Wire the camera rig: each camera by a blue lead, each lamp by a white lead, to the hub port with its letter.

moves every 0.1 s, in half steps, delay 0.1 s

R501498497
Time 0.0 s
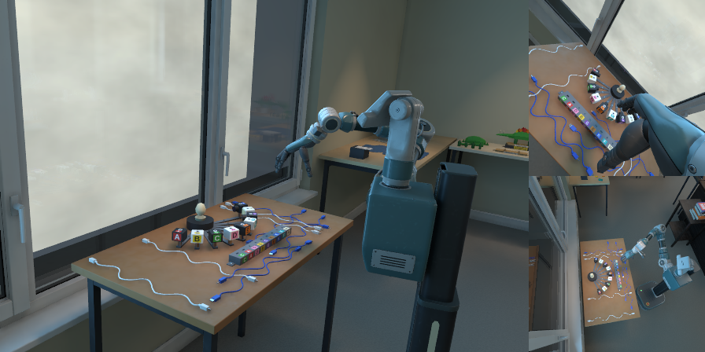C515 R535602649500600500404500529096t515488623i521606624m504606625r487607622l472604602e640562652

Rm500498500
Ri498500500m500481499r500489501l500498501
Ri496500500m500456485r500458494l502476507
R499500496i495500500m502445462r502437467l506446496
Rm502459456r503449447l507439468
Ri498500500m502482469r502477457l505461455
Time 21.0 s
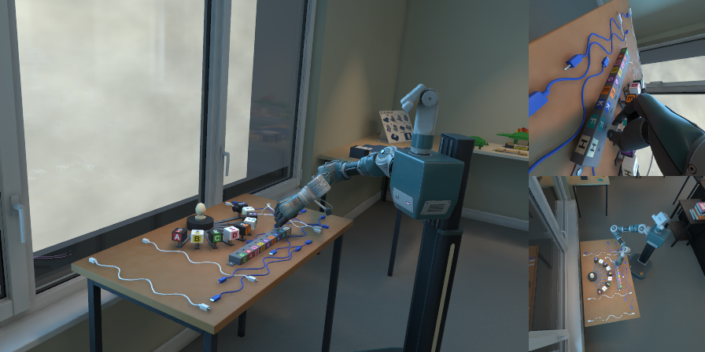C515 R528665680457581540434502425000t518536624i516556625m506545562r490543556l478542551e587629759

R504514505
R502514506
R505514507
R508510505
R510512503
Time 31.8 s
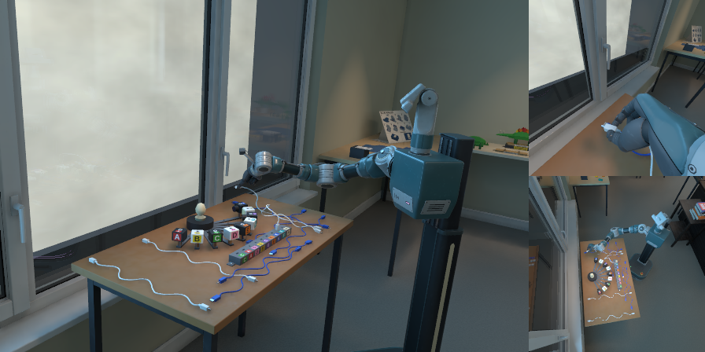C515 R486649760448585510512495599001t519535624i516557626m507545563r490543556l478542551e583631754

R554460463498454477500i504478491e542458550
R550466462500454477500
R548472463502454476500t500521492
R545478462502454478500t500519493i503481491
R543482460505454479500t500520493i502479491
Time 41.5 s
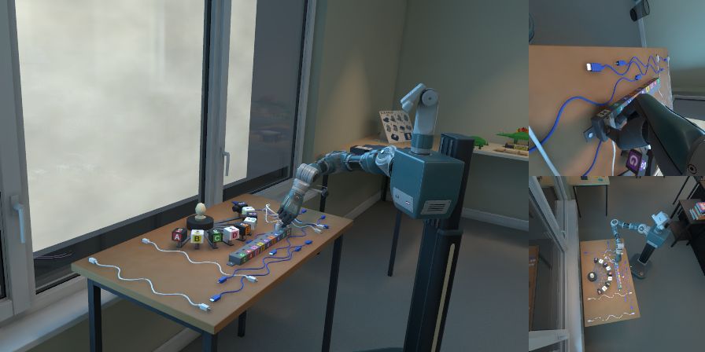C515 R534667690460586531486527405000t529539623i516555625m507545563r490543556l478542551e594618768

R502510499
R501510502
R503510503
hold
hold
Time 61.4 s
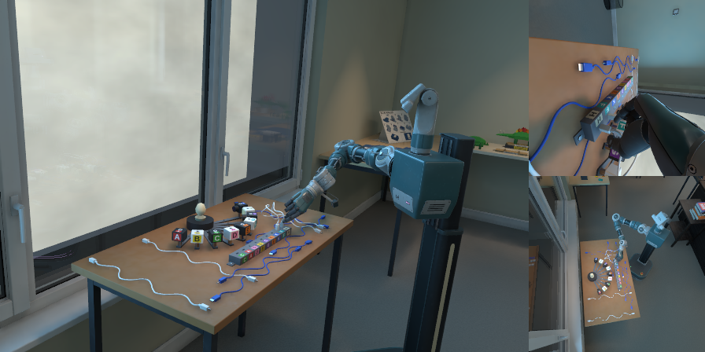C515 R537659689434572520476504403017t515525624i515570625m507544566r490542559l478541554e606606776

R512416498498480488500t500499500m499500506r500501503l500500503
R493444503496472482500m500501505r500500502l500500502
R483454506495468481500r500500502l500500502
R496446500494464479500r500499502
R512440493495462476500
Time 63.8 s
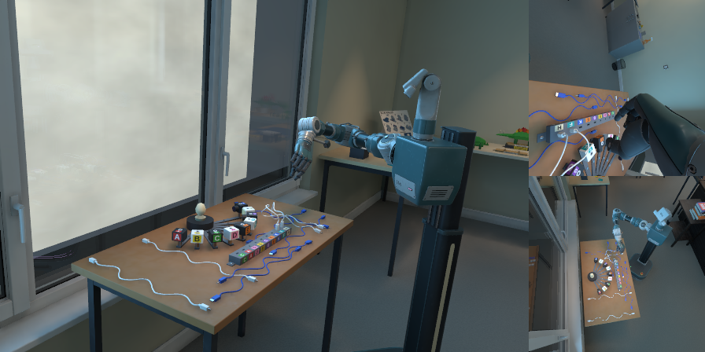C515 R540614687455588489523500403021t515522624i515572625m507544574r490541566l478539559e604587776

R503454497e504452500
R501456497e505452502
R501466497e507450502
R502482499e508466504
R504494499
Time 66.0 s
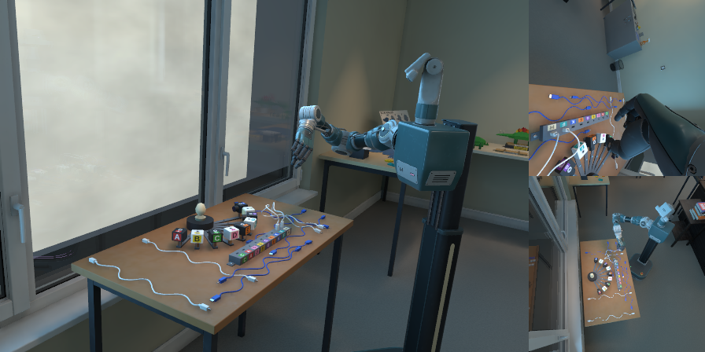C515 R540603687454588489523500403021t515522624i515572625m507544574r490541566l478539559e600597769

hold
hold
hold
hold
R500500500501510497500
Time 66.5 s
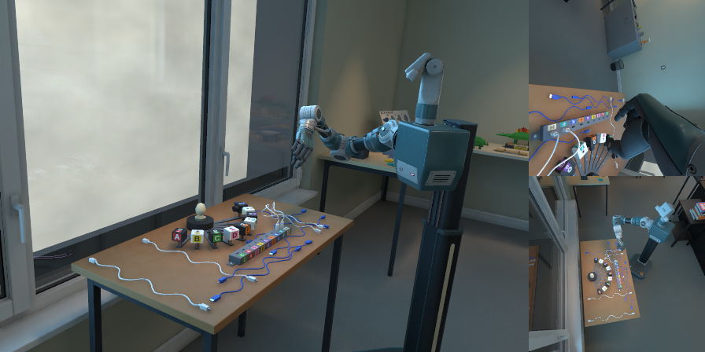C515 R540603687454588489523500403021t515522624i515572625m507544574r490541566l478539559e599601767

R498502501500520494500
R497506503501530491500
R495510508500538489500
R490514514500546487500
R487516518499550485500
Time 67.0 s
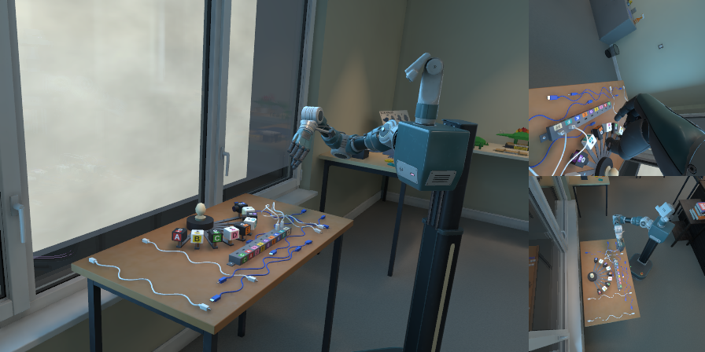C515 R539605689460592500499499400021t515522624i515572625m507544574r490541566l478539559e600599768

R486520520498550484500
R487520522496550484500e510502505
R489522523495550487500
R491524522493552488500
R493524522491552488500
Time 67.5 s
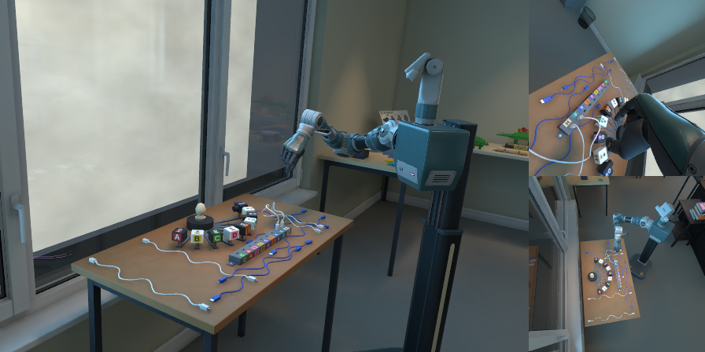C515 R535611696476596512454500411021t515522624i515572625m507544574r490541566l478539559e602598770

R494526524491550488500
R496526523489550489500
R496528523489550489500
R496528525488550492500
R497528527489550493500
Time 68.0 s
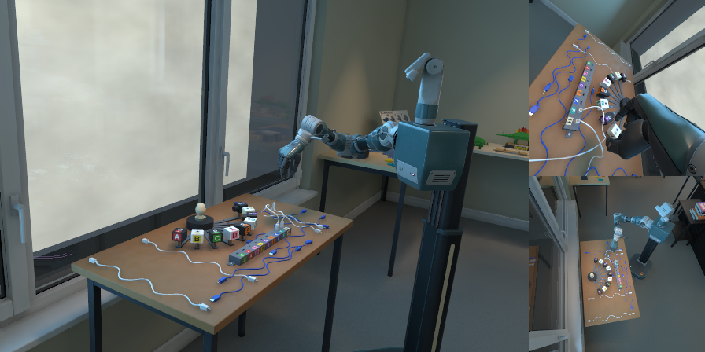C515 R534619703493599509419500441021t515522624i515572625m507544574r490541566l478539559e606599771

R497528527487552494500
R495528527485552495500
R494530530485550495500
R492530531486550497500
R491530533487550499500
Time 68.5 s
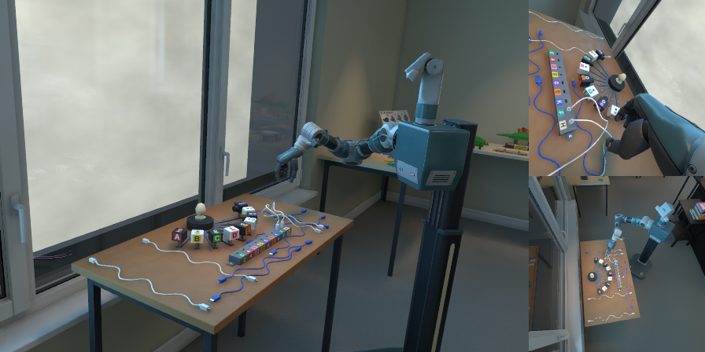C515 R532627710500600497401500484021t515522624i515572625m507544574r490541566l478539559e611607770

R487530535485550501500
R484530538486550503500
R482528539486550503500
R479522542487550505500
R477514543488552507500
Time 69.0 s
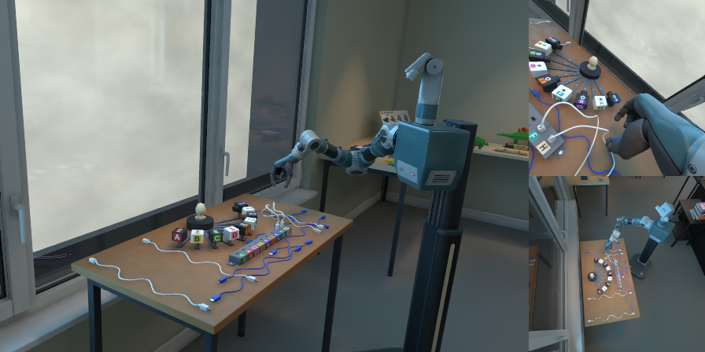C515 R527634720495599484404500529021t515522624i515572625m507544574r490541566l478539559e616617766

R476506543488552507500
R471500543486550509500
R469498544489550511500
R469498544489550511500
R469500544492550512500
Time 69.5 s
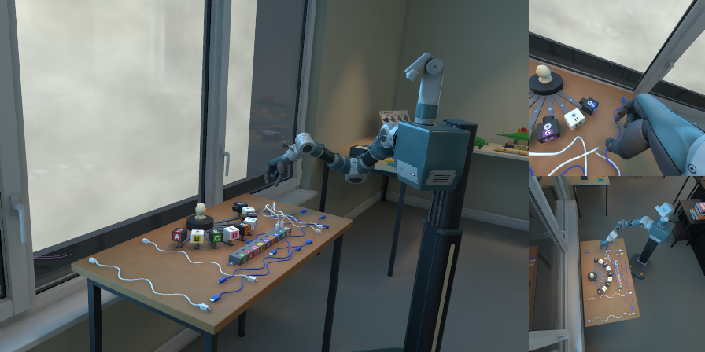C515 R518636732479595478428500569021t515522624i515572625m507544574r490541566l478539559e615624759

R469500544492550514500
R469500542492550514500
R470502539495550515500
R472504538497552514500
R473508536497552516500e467514470
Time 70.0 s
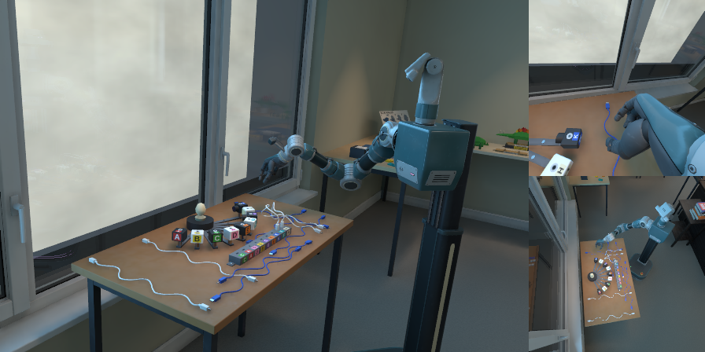C515 R509636743459590485466500594021t515522624i515572625m507544574r490541566l478539559e609630752

R474510533497550516500e467512470
R475514531499550515500e467512463
R478520527502550516500e466512459
R479526525504550516500
R481532524506550515500
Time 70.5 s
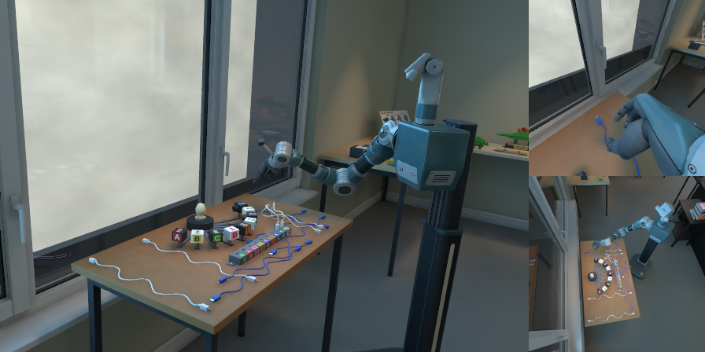C515 R501640753444583507512500599021t515522624i515572625m507544574r490541566l478539559e600633742

R482538522506550515500
R485546516506550515500
R486554514507550514500
R488558509509546512500
R489558506508538510500
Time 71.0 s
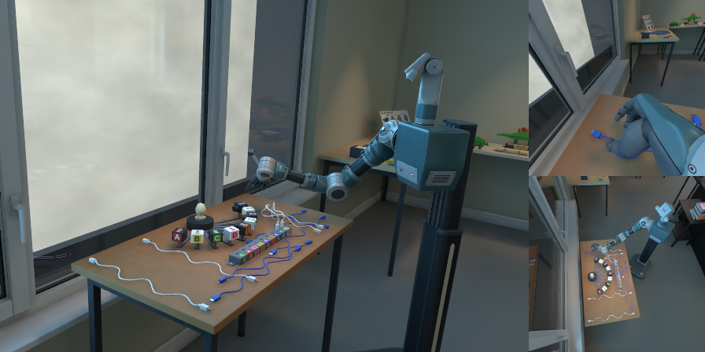C515 R495652760444574537555500584021t515522624i515572625m507544574r490541566l478539559e590636728

R493554505507526506500
R495546504503514503500
R499526503
hold
hold
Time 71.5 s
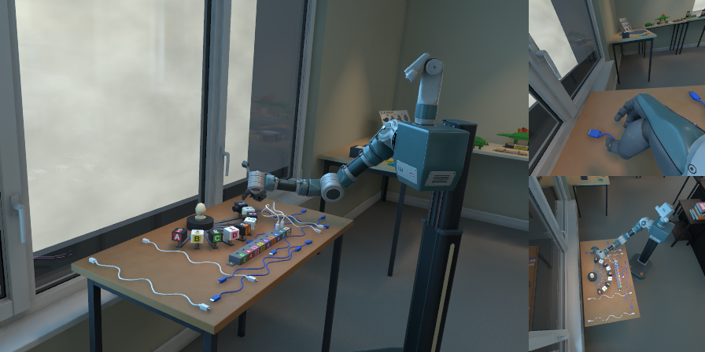C515 R493664762448571548568500573021t515522624i515572625m507544574r490541566l478539559e584634720

hold
hold
hold
R502496499
hold
R502496499
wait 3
R485508516502500499500
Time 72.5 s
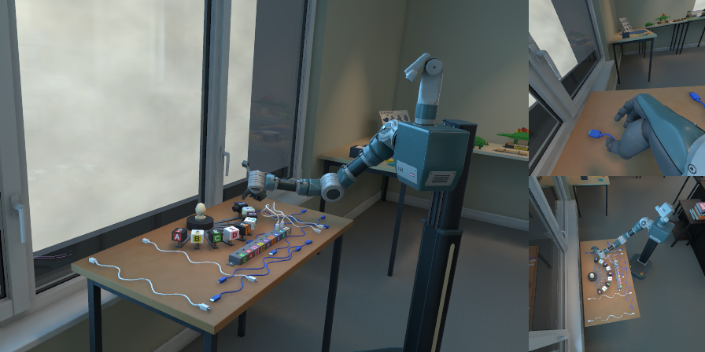C515 R493663762448571548568500573021t515522624i515572625m507544574r490541566l478539559e583634720

R466520534504498499500
R459528539505498496500
R465532532505496496500
R478530521
R491526510502498499500
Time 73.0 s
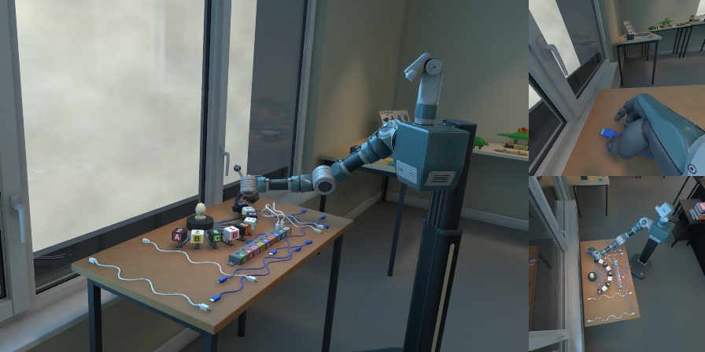C515 R484670770449571549567496574021t515522624i515572625m507544574r490541566l478539559e574626718

R499520503
R504516499
R506512498
R506512498
R504510499
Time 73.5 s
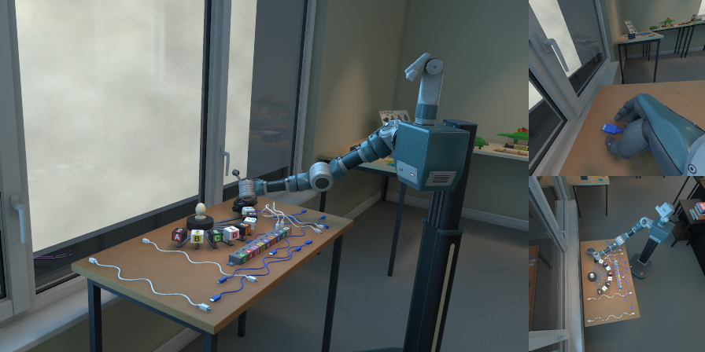C515 R483674771449570550566496575020t517523624i515572625m507544574r490541566l478539559e570622716

hold
Rt495498501
Rt496499501i500498500
Rt497507499i501491498m500500499r500500499l500500499
Rt498516496i502481496m500500497r500500497l500500497
R507506502t499524492i503476492l501500497
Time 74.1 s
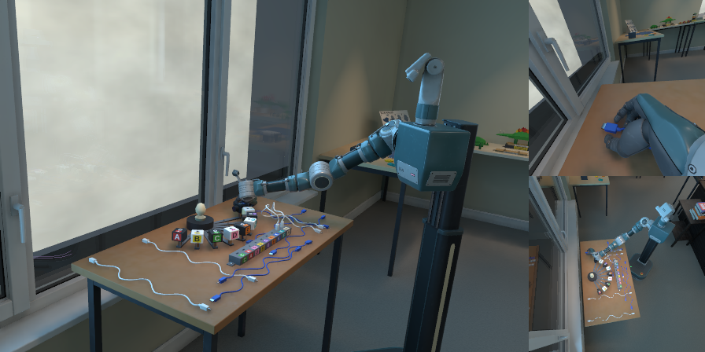C515 R483675770448570549566496575013t519527624i516566624m507544573r490541565l478539559e570621716

Rt498520493i502482494m500500497r500500497
R509504501t498518494i502484494m500500497r500500497l501501498
Rm500500497l500501498
R509506501t499519494i503483494m500500497r500500497l500500498
Rt499519493m500500497l500500498
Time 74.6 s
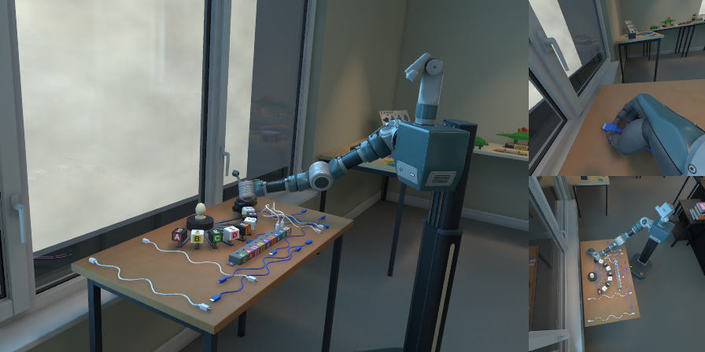C515 R483675771449570550566496575003t519533623i516559623m507544568r490541560l479540555e570621716

Rm500500497r500501497l500501498
hold
Rt498519493m500501497l500501498
Rr499501498
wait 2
R507482502
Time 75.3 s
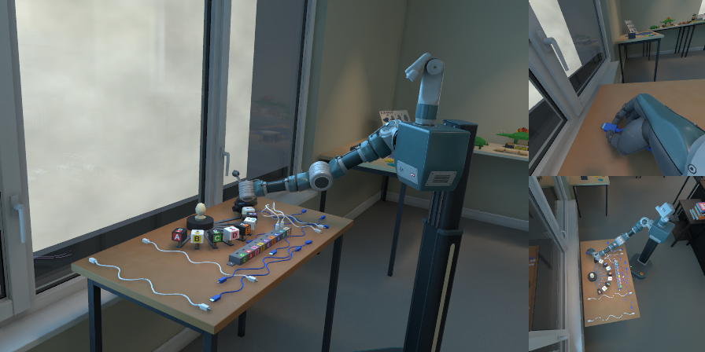C515 R483675771449570550566496575004t520534623i518560624m507545563r490542556l478541551e570621716

R507458502499500498500
R511434500499492496500t499517494r500501500
R517426494495482493500t500509498i500489497e547530546
R524422491492474490500i500490497
R535422485489466487500t502512497i501488496
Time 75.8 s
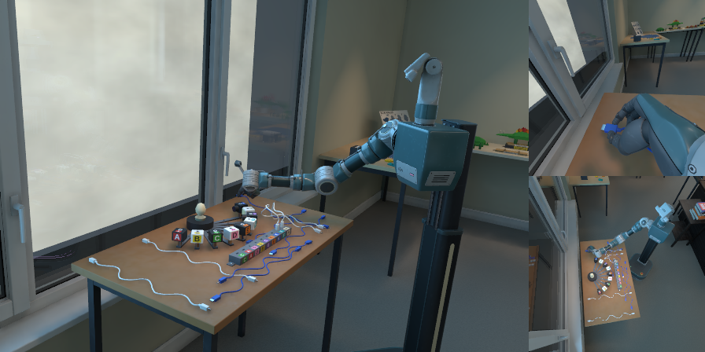C515 R486662770448573543559495580004t517533623i517560624m507545563r490543556l478541551e577627722

R545422479489458483500t502516494i502485494
R550426473490454480500t502519493i502482493
R550436468490454480500t502521492i503480492
R551446464492454479500e548496555
R549454465494452479500t502522492i504478491
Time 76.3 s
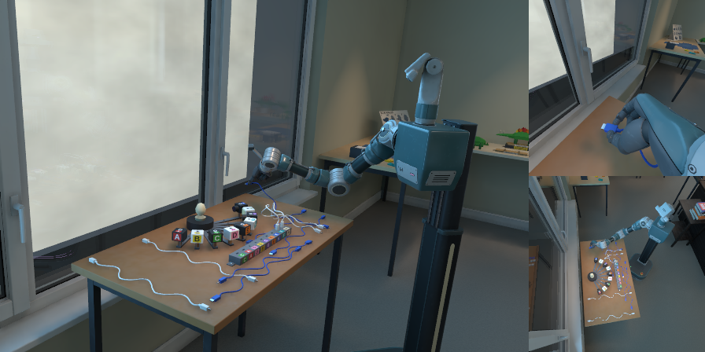C515 R498645763449585516524496597003t518534623i516560624m507545563r490543556l478541551e593633737

R544460464496452478500
R541466461498454477500
R538472460500454477500t501521492i504479491
R534478460502454478500t500518493i503481492
R531484458504454477500t500517494i503482493
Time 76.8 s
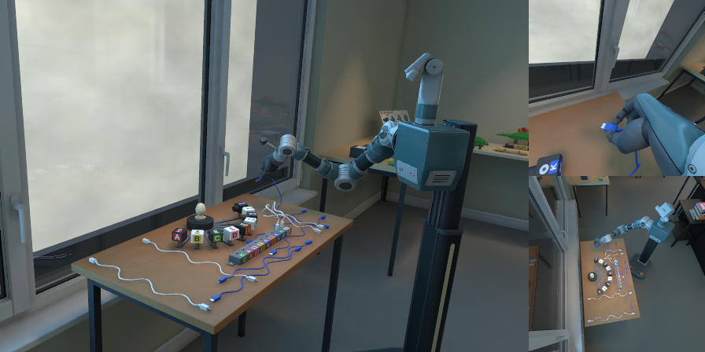C515 R509636752466594497480496598003t519534624i516560625m507545563r490543556l478541551e603630748

R528488455505454479500t500513496i502486495r500501499e512478527
R527492452507454478500t499508498i501491497e510478526
R524494450509454479500e504480522
R523496447510454481500e501482519
R522498445513456482500
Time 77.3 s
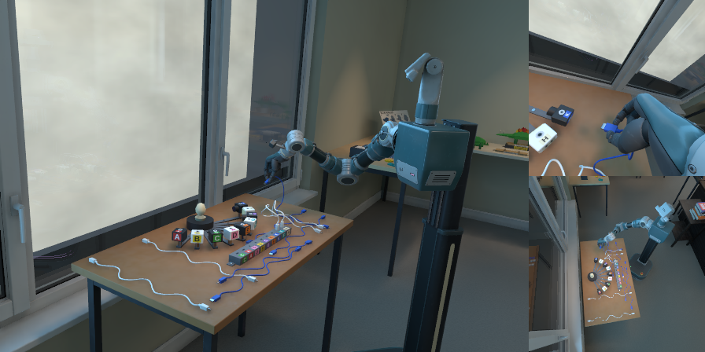C515 R517634740487599494441497581005t518533624i516560624m507545563r490543556l478541551e605625755

R523498442515456482500
R522498438515454484500t500510497
R519496437516454486500
R520498435517454487500
R520498433517454489500
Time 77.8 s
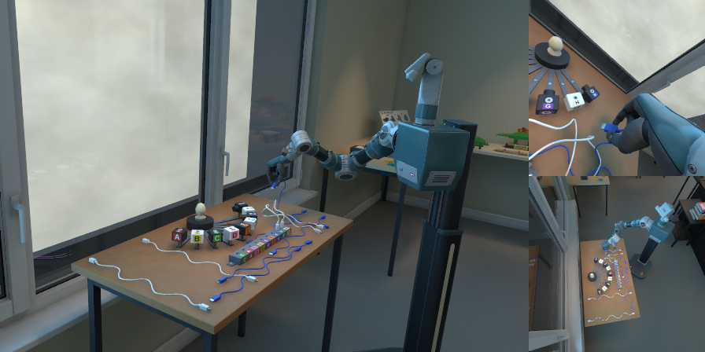C515 R523634725502600507413498550004t518533624i516560624m507545563r490543556l478541551e603621757

R518500429520454490500
R518500429521454492500
R518502427521454494500
R516506428520454497500
R513510427521456499500
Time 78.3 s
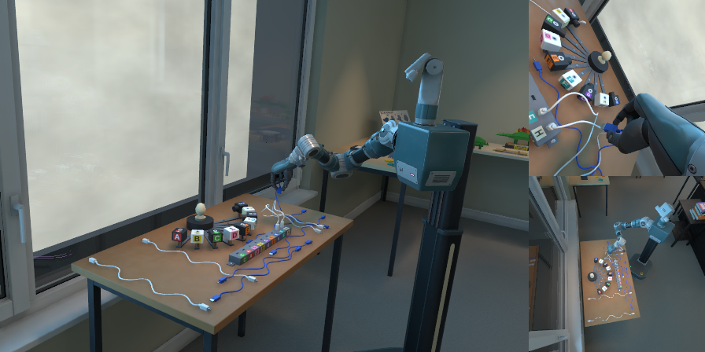C515 R528635707502596527400499509004t518533624i516560624m507545563r490543556l478541551e597619755

R511514427522456500500
R508516429522454502500
R505518432520454503500
R501520435521454505500
R498524439520454508500
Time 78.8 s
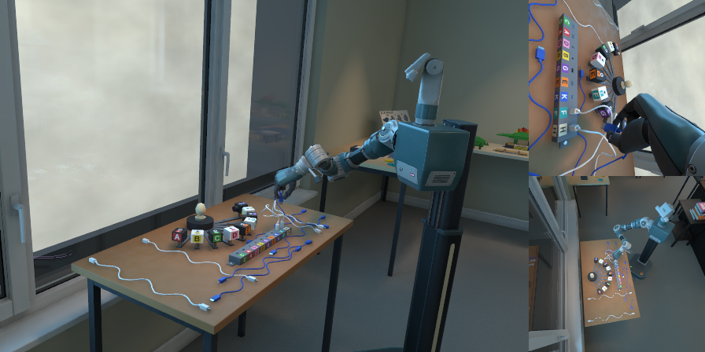C515 R529639690486589544405500468004t518533624i516560624m507545563r490543556l478541551e591621749

R495530442521454509500t501510497
R493534447519454512500t501511497i502490497
R491538454518454513500t501511496
R492544460516454513500t500514495i502487495
R493546469514456516500t500516494i502484494
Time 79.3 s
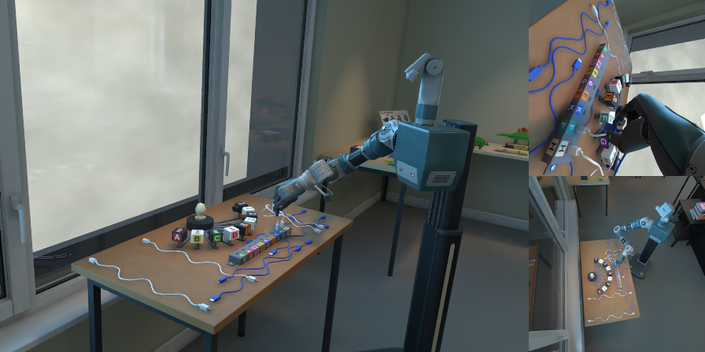C515 R526647676458577547426501432004t519534624i516561625m507545563r490543556l478541551e590623746

R495548481512462515500t501518493i503482493
R499546492509470512500t501520492i504480492
R503538497505482507500t501521492i504479491
R504528499t499513496i502485495
R502514499t499507498i500491497
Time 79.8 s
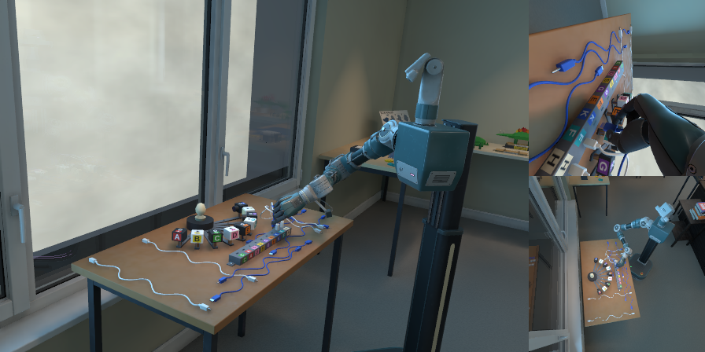C515 R524658672439569539447501415003t520534624i517560625m507545563r490543556l478541551e594622751

R502504499t499508498i500491497
hold
Rt499509497
R503502497502498499500
R504508494509494501500
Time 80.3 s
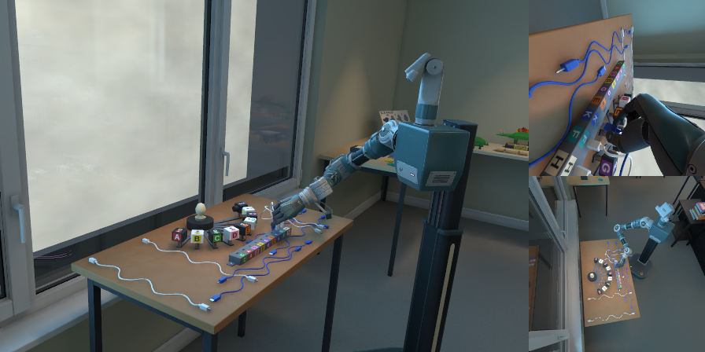C515 R524660672439569539447501415004t519533624i516560625m507545563r490543556l478541551e595623751

R504512494511492500500e493494498
R503510497
R500506500503498501500
R498504501
R497502499
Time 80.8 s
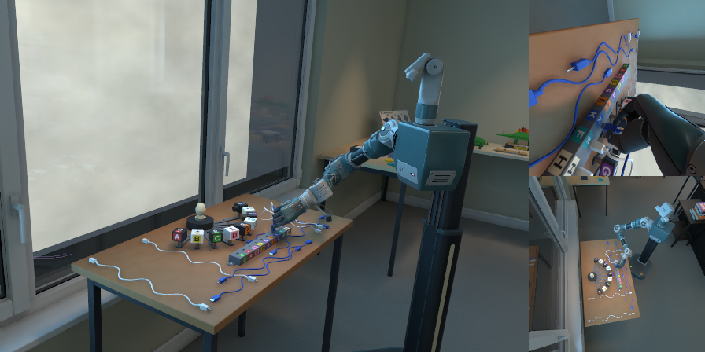C515 R524662672437566540450505413004t519533624i516560625m507545563r490543556l478541551e594622750

R496500500
R496500500
R496500500
R497502499
R501502497
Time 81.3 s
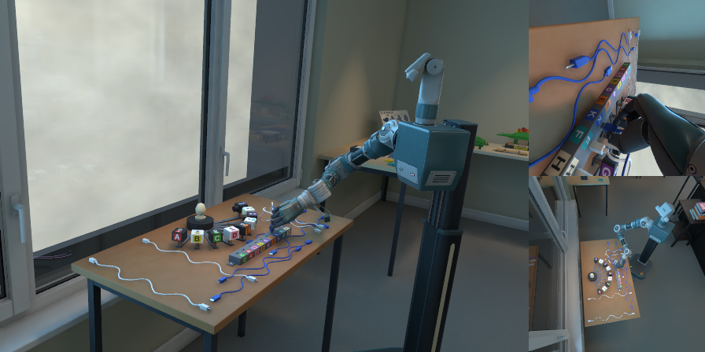C515 R522663672437566540450505413004t519533624i516560625m507545563r490543556l478541551e594622750

R505502496
R506502500t501511497i502489497
R505504502t501514496i502487496
Rt501516494i502484494
R502504499t501518493i503481492
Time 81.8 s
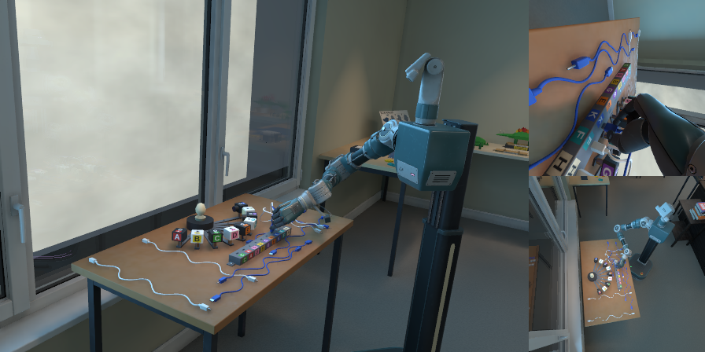C515 R523663672437566540450505413004t518534624i516561625m507545563r490543556l478541551e594622750

Rt502520492i504479491
Rt502521492i504478491
hold
hold
R503506501t502526489i505475488
R503508501499500498500t503530486i506471485
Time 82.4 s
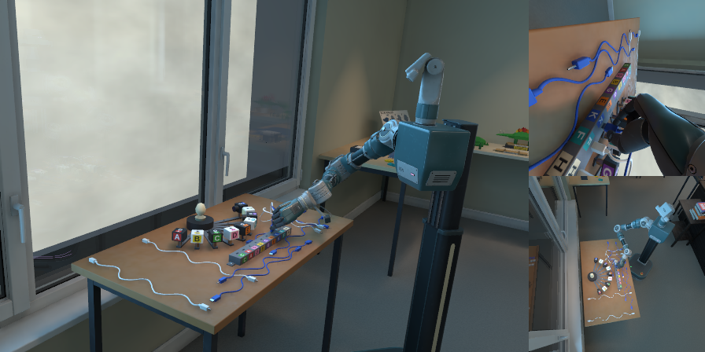C515 R523663672437566540450505413003t518534624i516560624m507545563r490543556l478541551e594623750

R501506504493500488500
R500504504489500476500t503531486i506470485
R498504505484502470500
R500504504482500468500
R501504504482500468500
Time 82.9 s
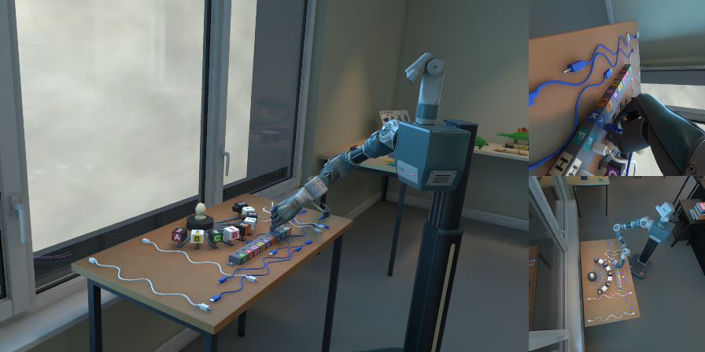C515 R523664672446577535451505413003t518535624i516560624m507545563r490543556l478541551e593619751

R501506504484500468500
R501506504484500468500
R501502502483500472500
R503506503489502483500
R505510502
